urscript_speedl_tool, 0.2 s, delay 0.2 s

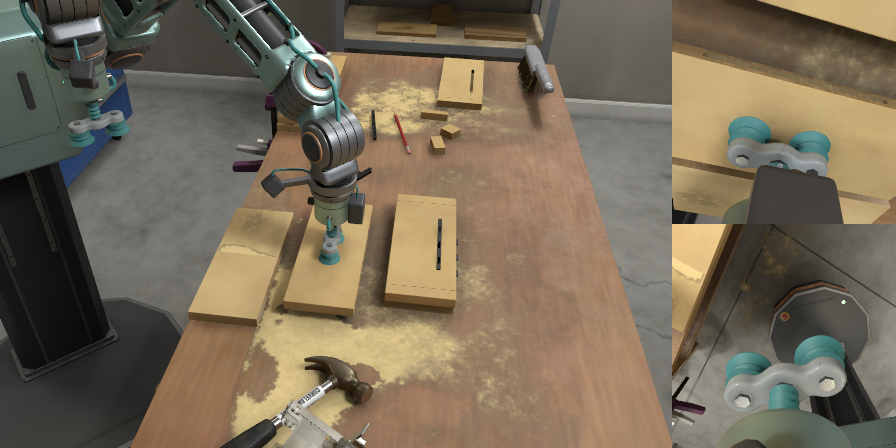R -312 408 733, 0 100 0, -80 0 -59, 40. L -6 612 749, -1 100 0, -15 0 -99, 0. Camera 642, 0 60 80, 100 0 0

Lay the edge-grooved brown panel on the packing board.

speedl(in_tool([0.000, 0.000, 0.000, 0.00, 0.00, 0.00]), a=5) # right
rq_move(0) # right
speedl(in_tool([-0.220, 0.039, -0.017, 0.03, 0.01, -0.01]), a=5) # left
rq_move(255) # left
